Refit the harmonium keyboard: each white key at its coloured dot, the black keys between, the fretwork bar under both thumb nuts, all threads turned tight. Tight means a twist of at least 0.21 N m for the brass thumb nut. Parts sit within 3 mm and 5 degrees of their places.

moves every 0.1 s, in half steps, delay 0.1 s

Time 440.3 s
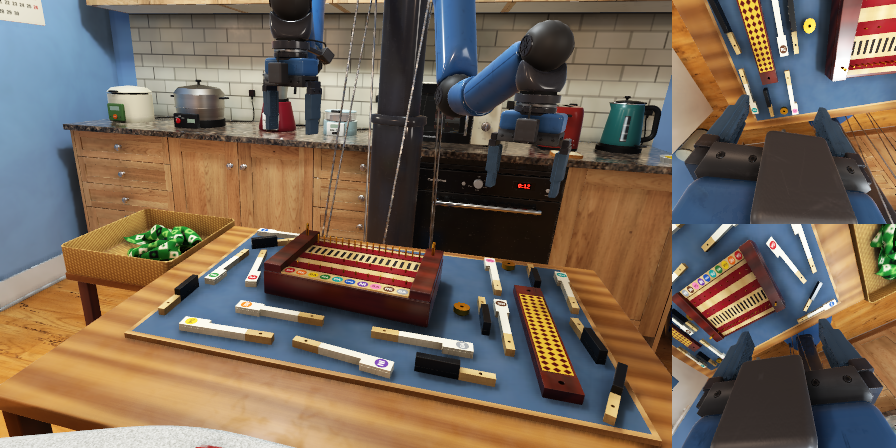C519 R483527457500600500419500559094e483492534 L587546425500600500419500559094e575510501

hold
B502501494
B508503480
B515506463
B520509450
B522510443
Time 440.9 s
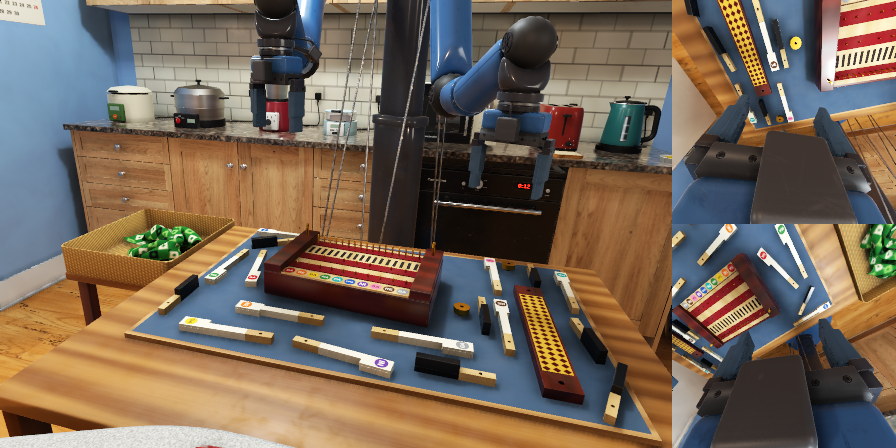C519 R473527458500600500424500566094e480492534 L574545418500600500424500566094e569510496

B522509443
B520508450
L502496506 B514506464
B506503482
hold
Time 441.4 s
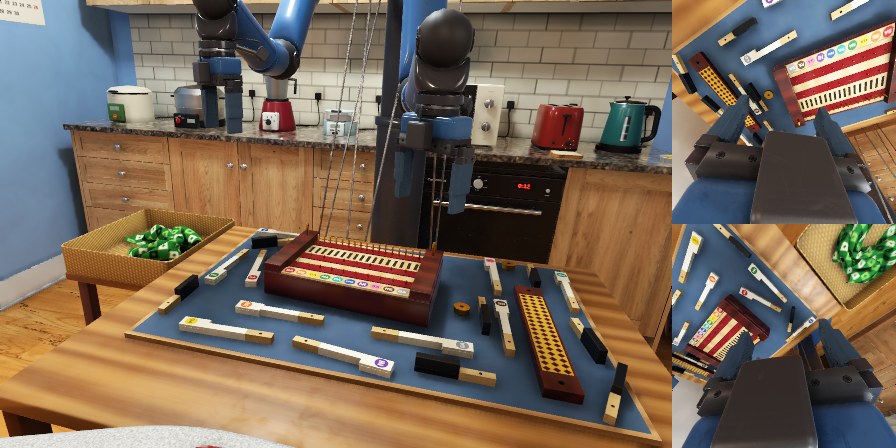C519 R448528460501600500438500578094e469492534 L540546402500600500438500578094e550510479

R508494506
hold
hold
hold
hold
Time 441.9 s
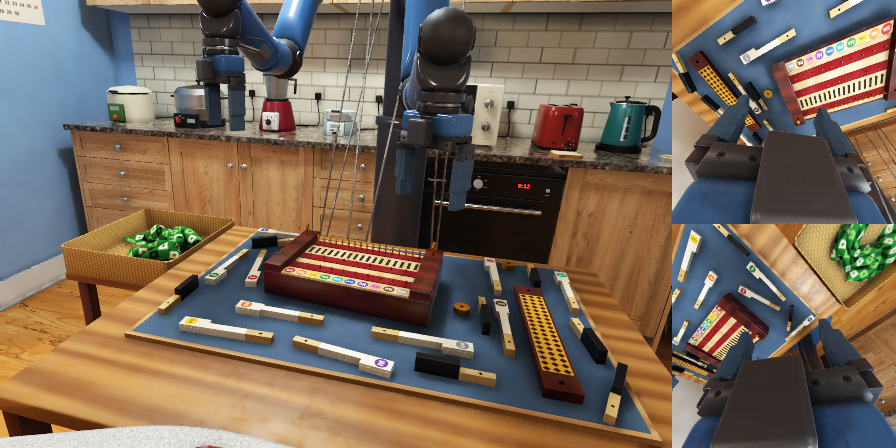C519 R449527461500600500437500578094e469492535 L541546404500600500438500578094e549510480

hold
hold
hold
R494498504500502500500 L486502510500494500500
R482500506500504500500 L464510519500488500460
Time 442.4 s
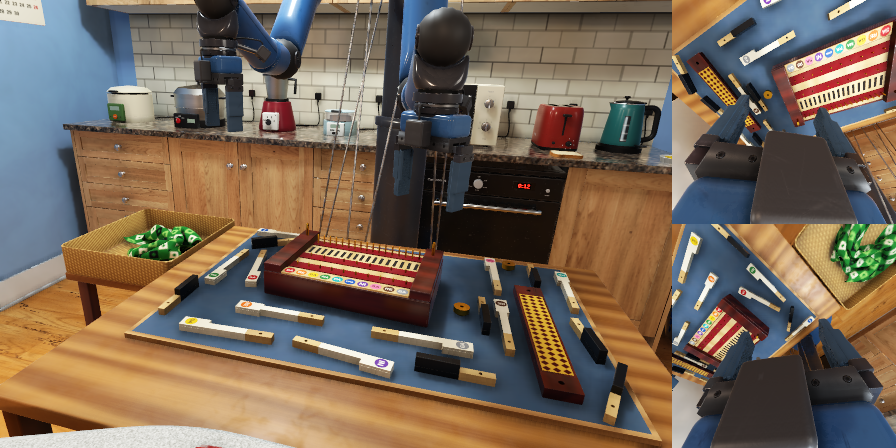C519 R449527461500600500438500578094e469492534 L540546403500600500437500578094e549510479

R464500509500508500500 L431518535500480500460
R448500515500510500500 L403524550500470500460
R430500523500514500500 L391532560500464500460
R417500533500518500500 L387538562500464500460
R413498539500520500500 L385542564500464502460
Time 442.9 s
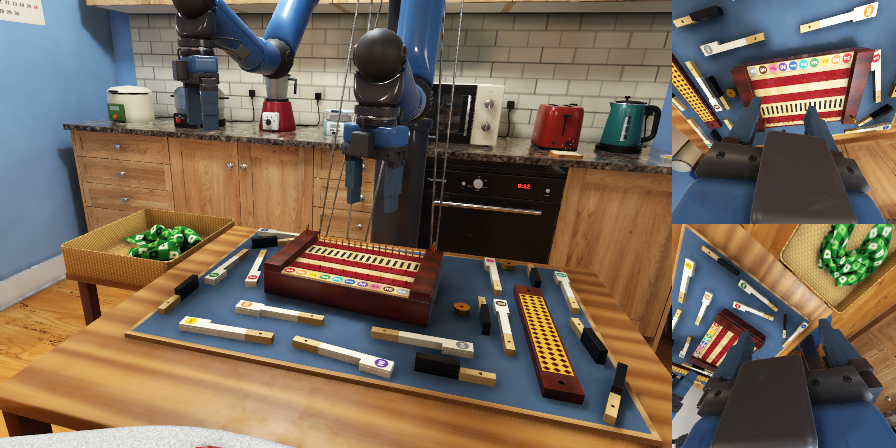C519 R435527465500600500446500584094e464492536 L517553416501600500419500559056e545512488

R411498541500522500500 L385546562500462502473
R411500545500522500500 L385548560500462502500
R411500549500522502500 L385550562500462502500
R415500553500520502500 L385550562500462502500
R417500555500520500500 L387548560500464502500
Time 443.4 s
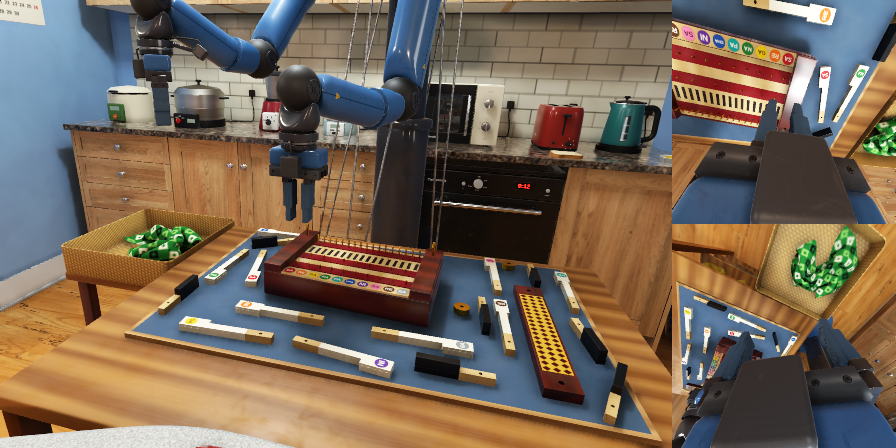C519 R410527478500600500465500594094e453492542 L486566434501600500404501526022e540512493

R421500557500520500500 L401544552500468502500
R429498557500520500500 L423546541500476502500
R443498549500516500500 L456558523500486502500
R457498539500512502500 L482568508500494502500
R474500526502508502500 L496564500
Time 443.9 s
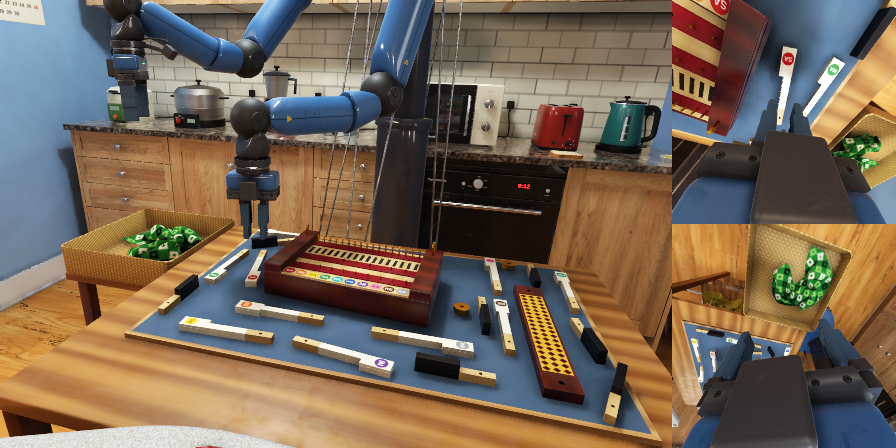C519 R391527493501600499481501598094e444492548 L465581446501600499400501504022e530510492

R486500516502506500500 L500548500
L502526500
hold
L500498500500500500500
L500498500
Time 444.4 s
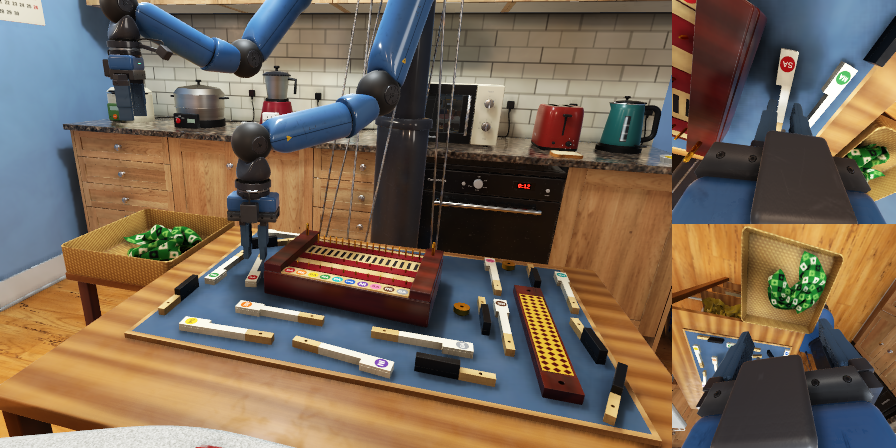C519 R388527496500600500485500599094e442492550 L465590445500600500400500504022e528509490

hold
hold
hold
L502506500
L502514500
L500518500
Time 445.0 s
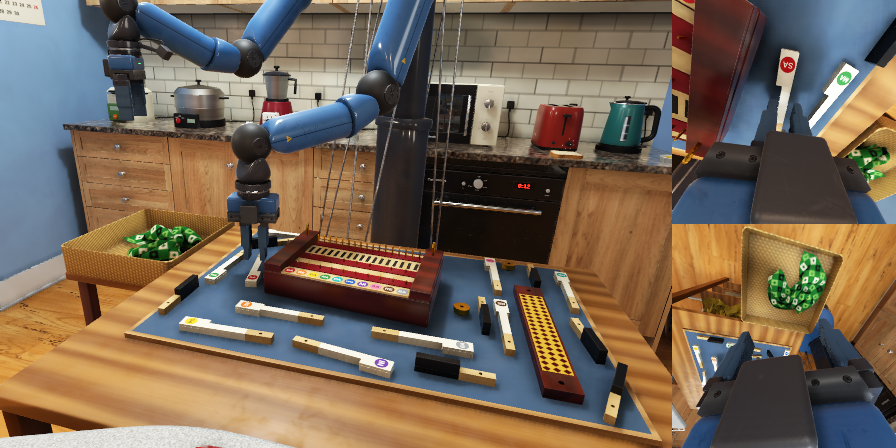C519 R388527496500600500485500599094e442492550 L465591445500600500400500504022e527509490

L500518500
L502516500
L500512500
L500508500
L500502500500500500485
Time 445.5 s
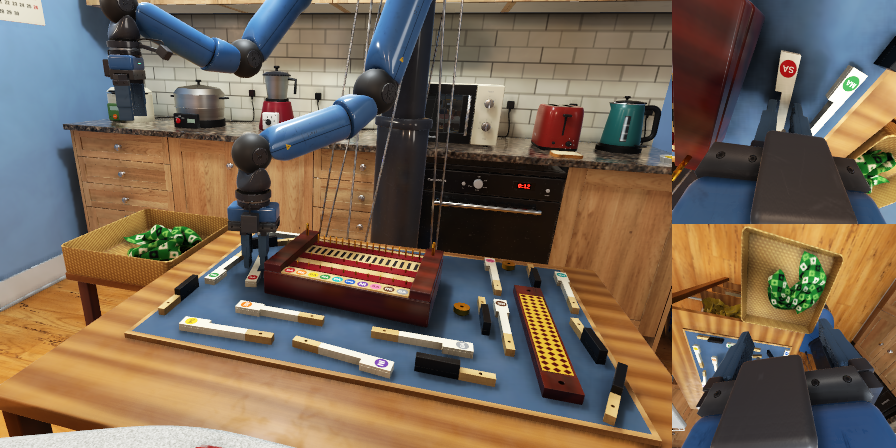C519 R388527496500600500485500599094e442492550 L465596445500600500400500504022e526509489

hold
hold
hold
hold
hold
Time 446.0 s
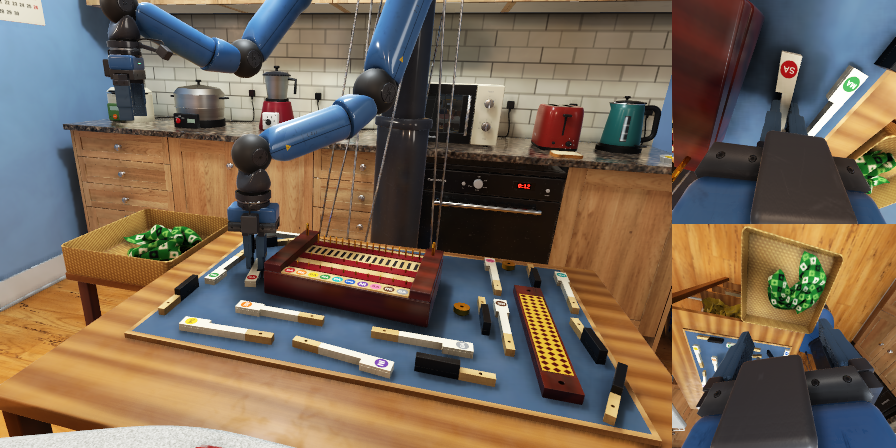C519 R388527496500600500485500599094e442492550 L465596445500600500400500504013e526508489

L500496500
L502472500
L504442500
R500498502 L510414500500502500500
L524398496500508500500
L558416489502520500500
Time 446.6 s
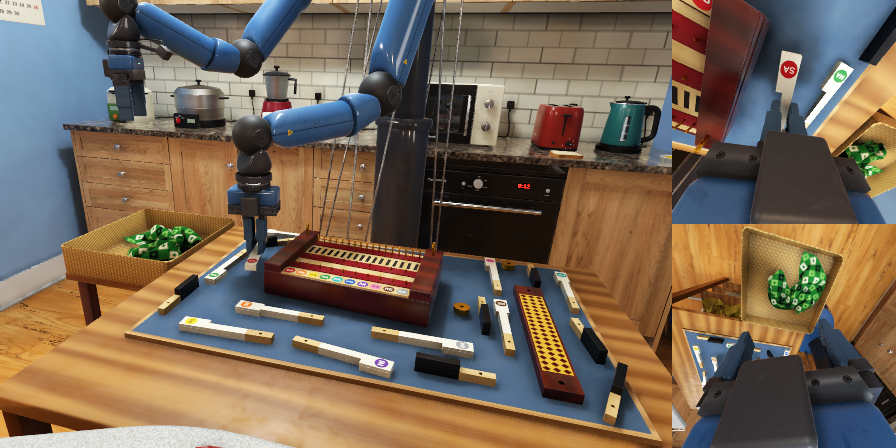C519 R388527496500600500485500599094e442492550 L466584445500600499400500504013e530510492

L588446483502528498500
L600474482500532498500
L592496483500532498500
L562514489500522500500
L532524492500510500500
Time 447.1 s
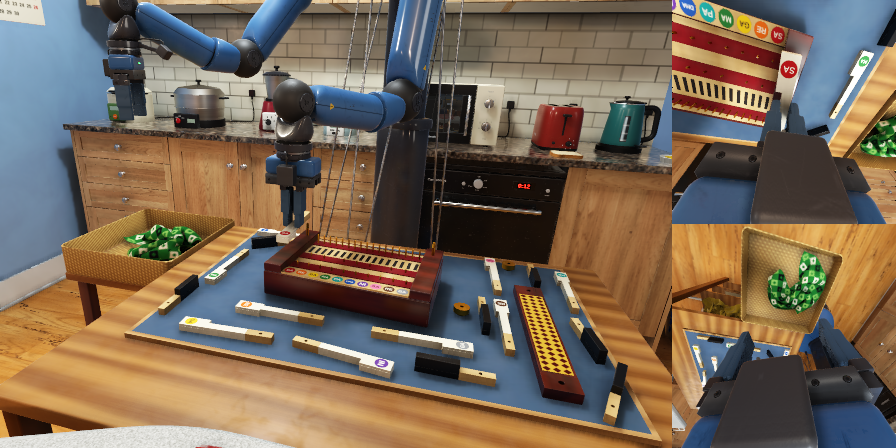C519 R388527496500600500485500599094e442492550 L487571441500600500404500529013e543513498

L512524498
L502520500
hold
L500502500
hold
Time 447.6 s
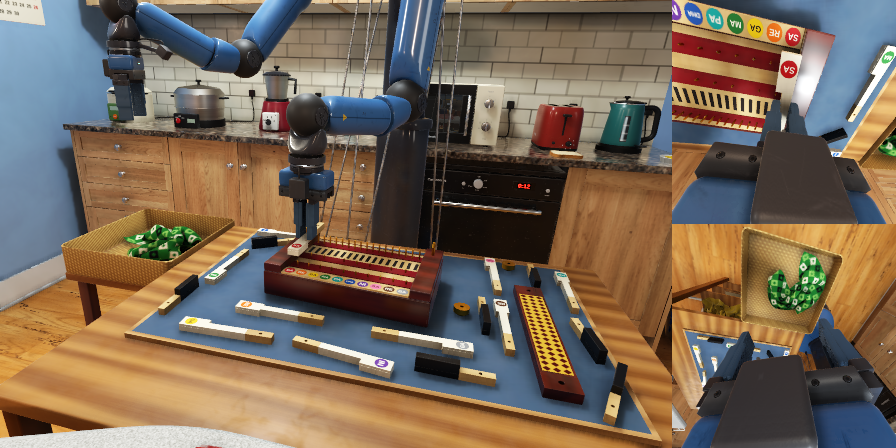C519 R388527496500600500485500599094e442492550 L492576440500600500406500534013e545514500

hold
hold
hold
hold
L500500500
L502504498
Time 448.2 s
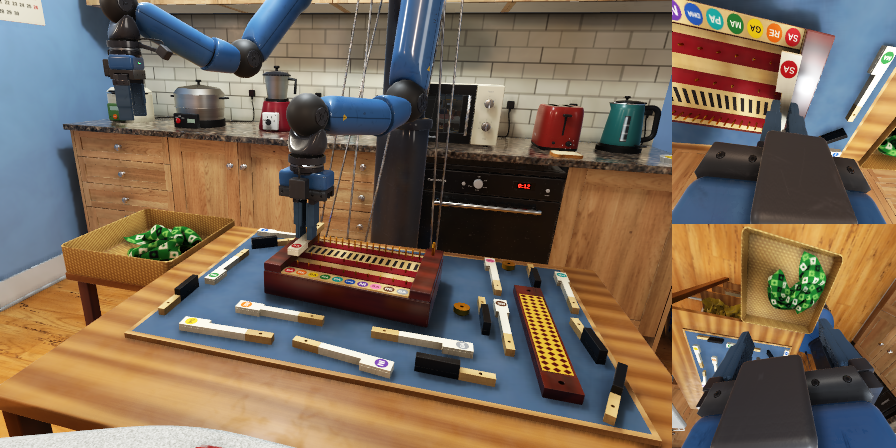C519 R388527496500600500485500599094e442492550 L491576440500600500406500533013e545514499

L502506498
L502508500
L502510500
L502510500
L500508500
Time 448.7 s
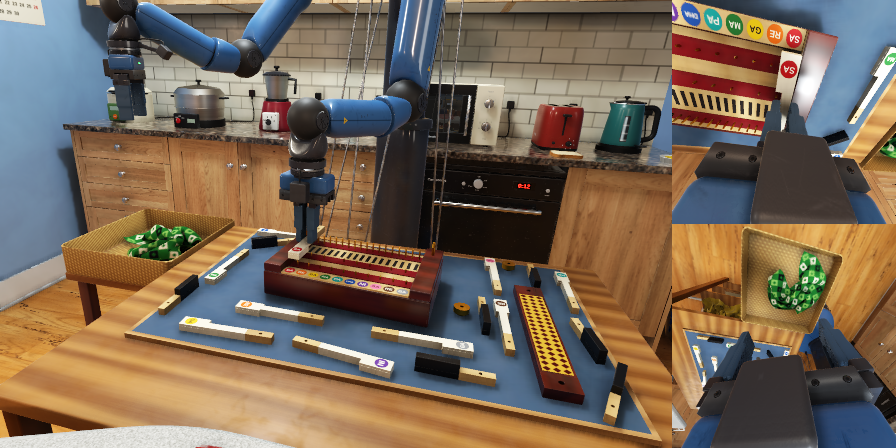C519 R388527496500600500485500599094e442492550 L492578439500600500406500533013e545514499

L500510500
L500510500
L500510500
L500508500
hold
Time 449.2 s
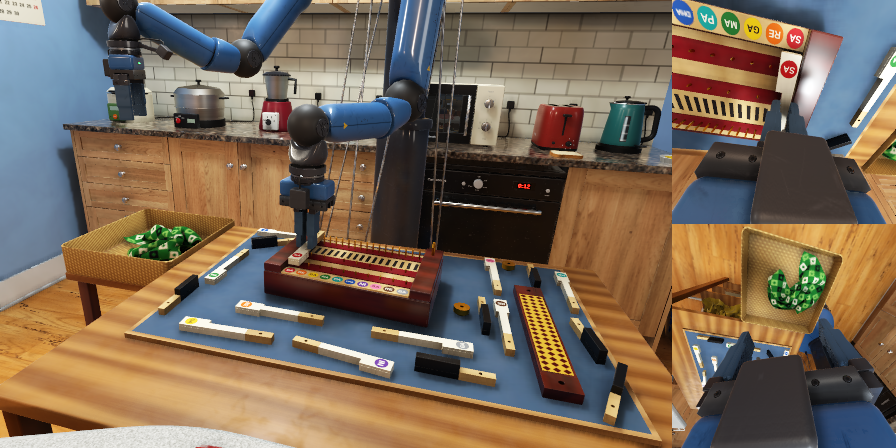C519 R388527497500600500485500599094e442492550 L492581439500600500406500533013e544514499

L500500500500500500510
L500498500500500500505
hold
hold
hold
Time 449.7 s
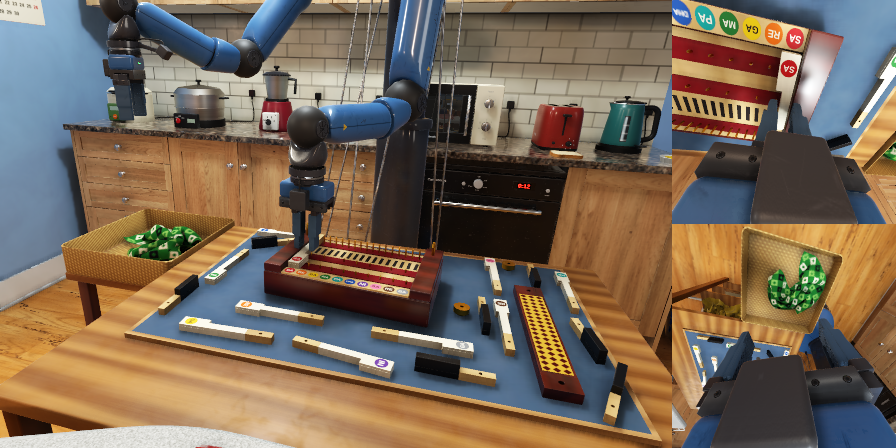C519 R388527496500600500485500599094e442492550 L492582439500600500406500534023e544514499

hold
hold
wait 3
L500496498500504500500
L500490490500512500503
L496490472500530500500
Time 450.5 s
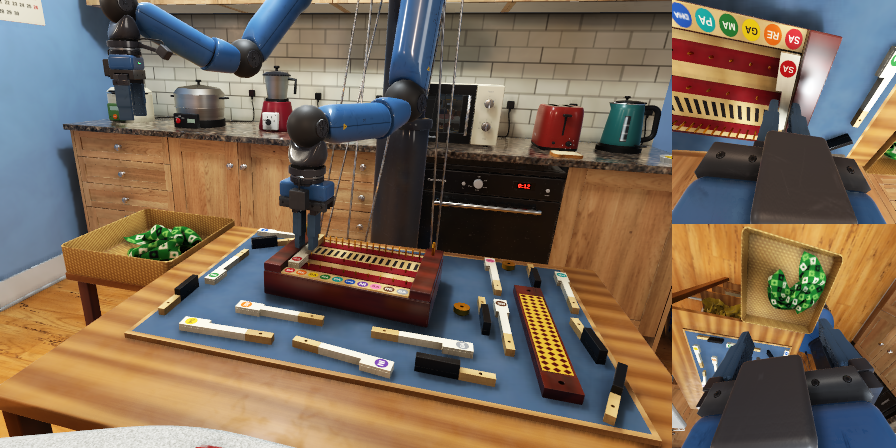C519 R388527496500600500485500599094e442492550 L492581439500600500407500536018e544514499

L493494454500552500500
L487496434500572500500
L485498422500586500500
L485500418498592500500
L487500418498592500500
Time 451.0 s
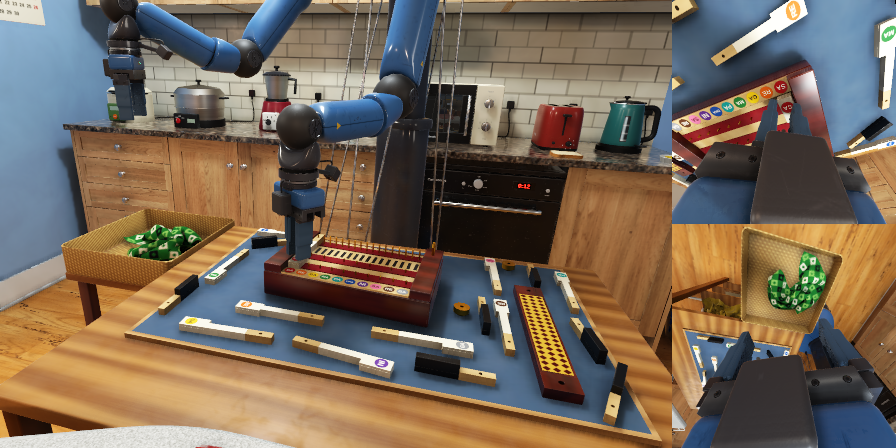C519 R388527496500600500485500599094e442492550 L489580422500600501446499584021e537511488

L487500420498592500500
L489504426500586500500
L491518442500568500500
L493528458498548500500
L496530478498526500500
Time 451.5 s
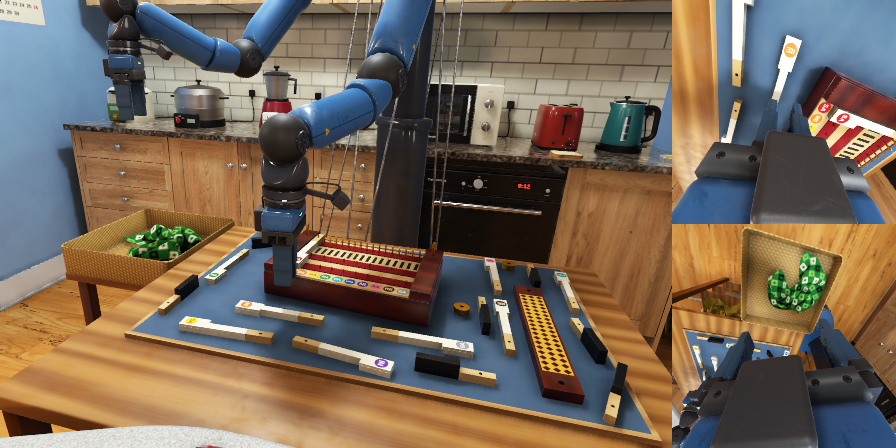C519 R388527496500600500485500599094e442492550 L485583403500600501518499598021e527501468

L500524494
L502512502500502500500
hold
hold
L500500500
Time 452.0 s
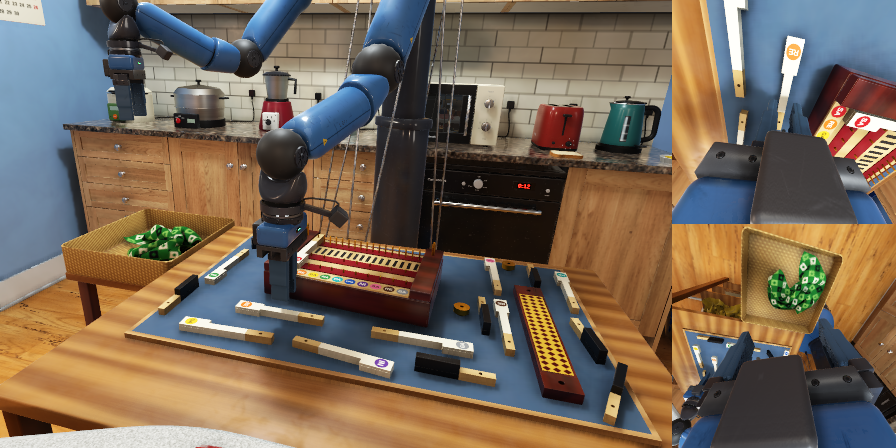C519 R388527497500600500485500599094e442492550 L485587401500600500526500596021e524498463

hold
hold
R500500500
R500506500e502508500 L500506502e500508502
R500514500e502518500 L500514502e500518502
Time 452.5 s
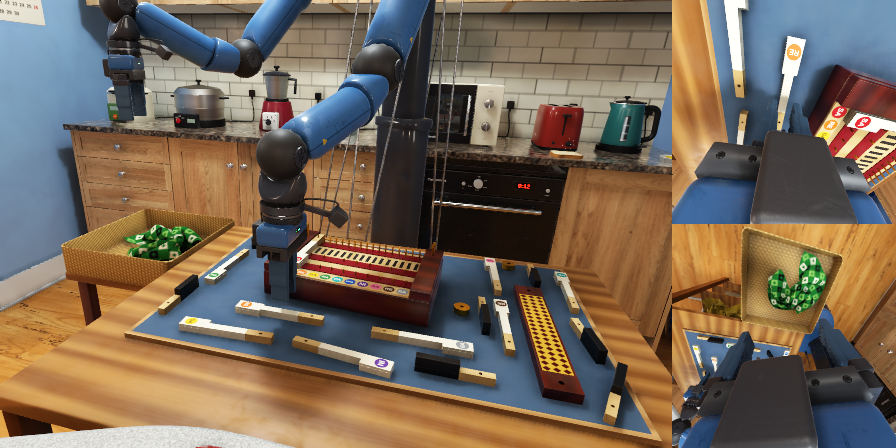C519 R388528496500600500485500599094e442492550 L485587401500600500526500596021e524498463

R502516500e502518500 L500516500e500518502
hold
R500500500
hold
R500500502
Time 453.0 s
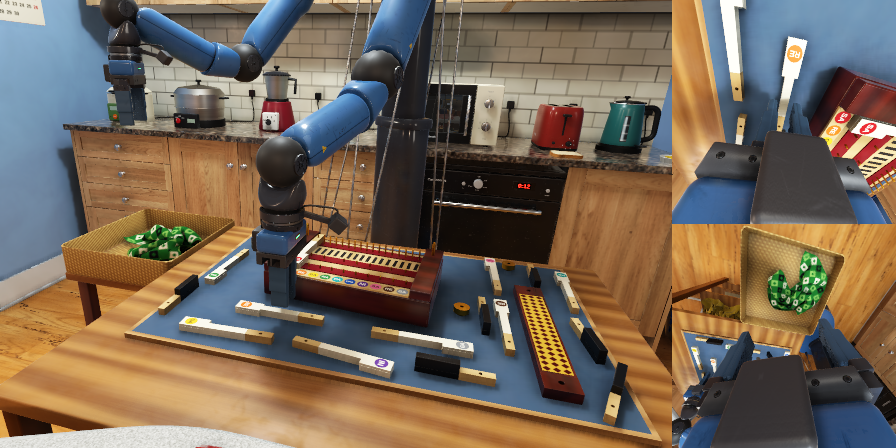C519 R388530496500600500485500599094e442495550 L485590401500600500526500596021e524501463

hold
L500502500
L500508500
L502514500
L502520500
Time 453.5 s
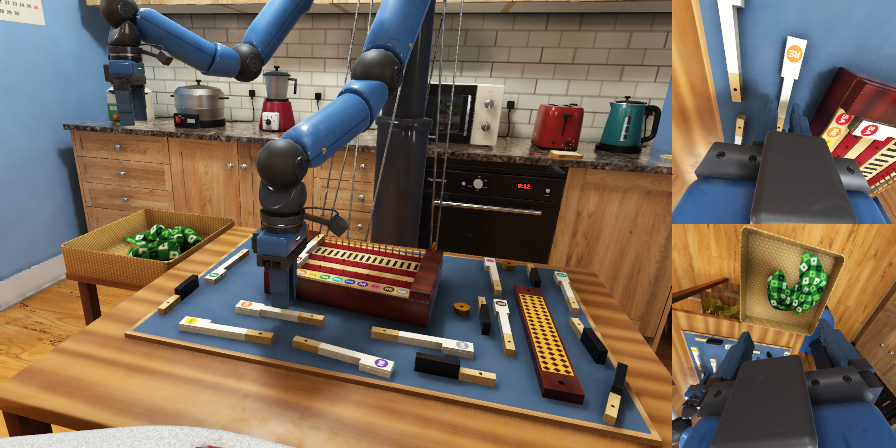C519 R388530496500600500485500599094e442495550 L485591401500600500526500596021e524500463

L500522500
L500518502
L500512500
hold
L500502500498500500486
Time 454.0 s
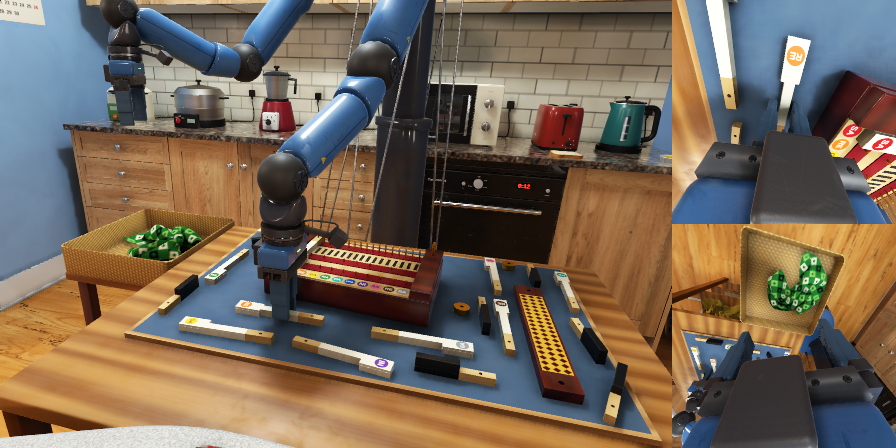C519 R388530496500600500485500599094e442495550 L485596401500600500526500596021e522497459

hold
L500500502500500500500
hold
L500492500
L500466498
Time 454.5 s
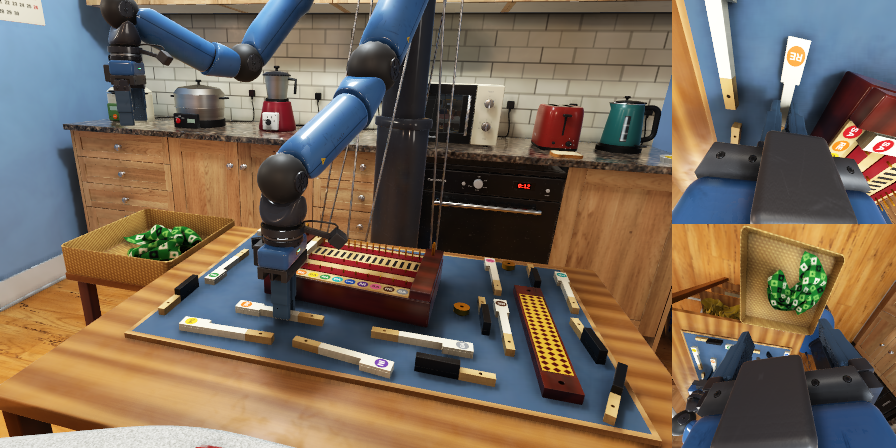C519 R388530496500600500485500599094e442495550 L485596401500600500526500596012e522497460

L502438502500498500500
L506418514500488500500
L510412526500474500500
L517440550500448500500
L525478572502424500500
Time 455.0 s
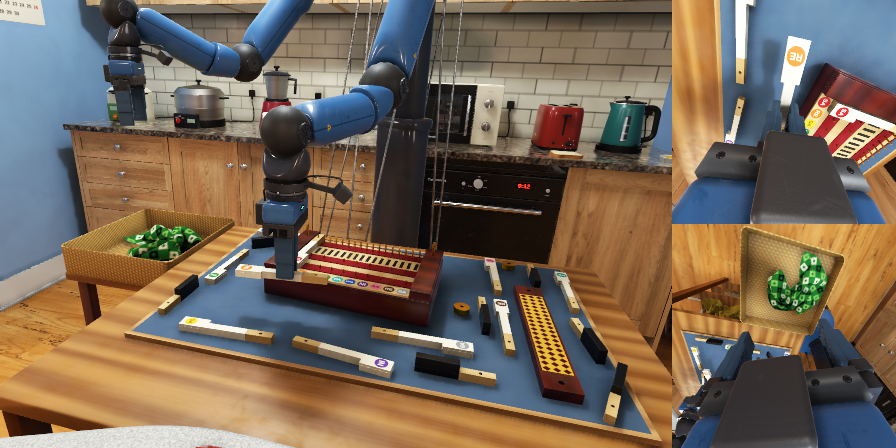C519 R388530496500600500485500599094e442495550 L486577405500600499511501599012e528506470

L529496584502410500500
L531500590502404500500
L533502593500402500500
L533502591500404500500
L529500578502414500500
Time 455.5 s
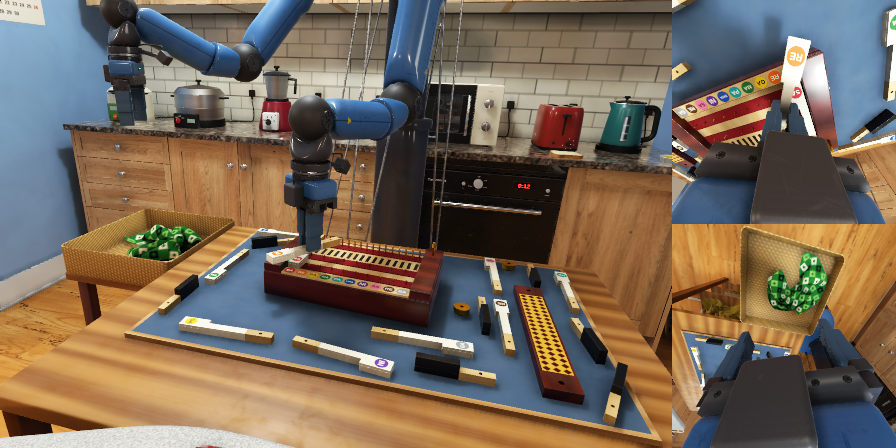C519 R388530496500600500485500599094e442495550 L495576429500600499430501572012e541515492

L521502562502432500500
L511504538500458500500
L506504516500480500500
L502502504
hold
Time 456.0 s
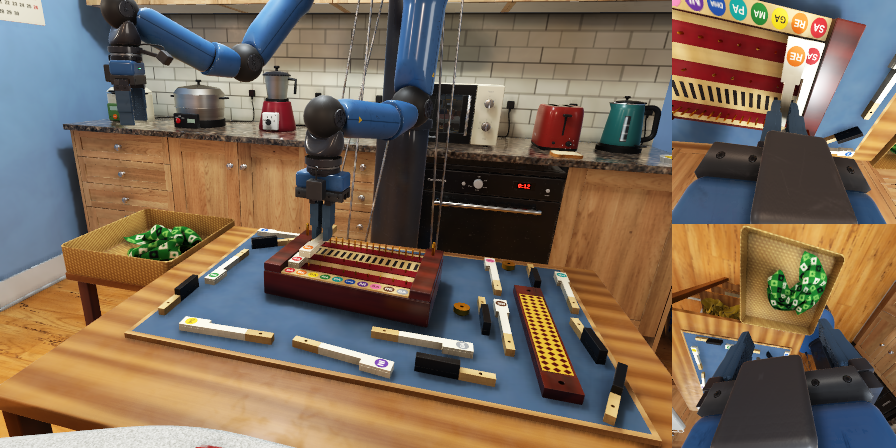C519 R388530496500600500485500599094e442495550 L499577441500600500406500534012e549517504

hold
hold
hold
hold
hold
L500500500
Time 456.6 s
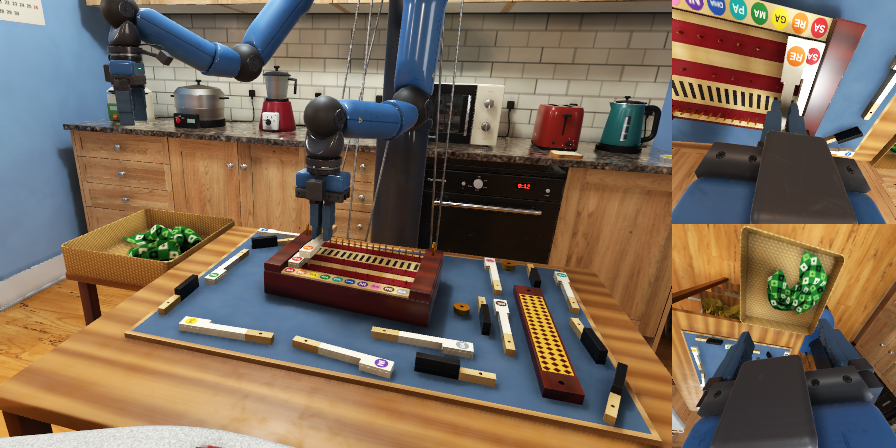C519 R388530496500600500485500599094e442495550 L499577441500600500406500534012e549517504

L500502500500498500500
L500506500
L500508500
L500508500
L500510502
L500510502
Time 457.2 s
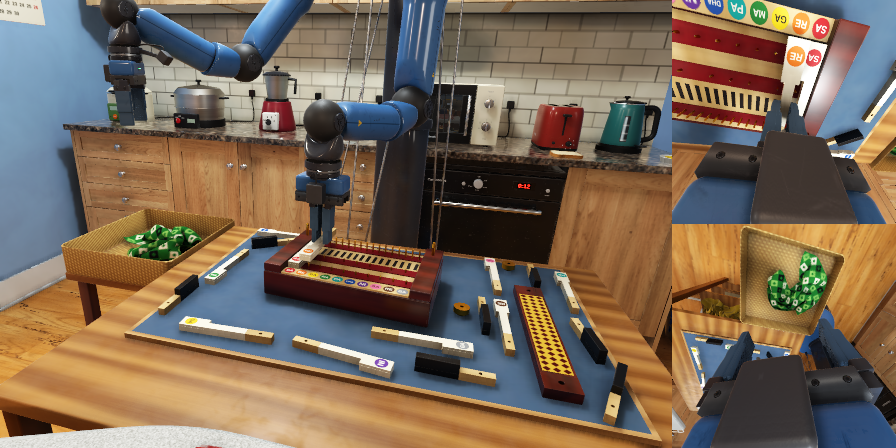C519 R388530496500600500485500599094e442495550 L499579441500600500406500533012e549517504

L500510500
L500510500
L500510500
L502510500
L500508500
